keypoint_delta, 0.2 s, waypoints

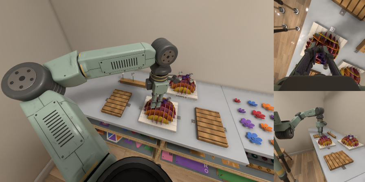R 84 392 328, 1 100 0, -16 0 99, 19. Base. Camera 514, 0 70 72, 100 0 0

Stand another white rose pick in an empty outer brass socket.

R500508500499500505501499496 B500500500
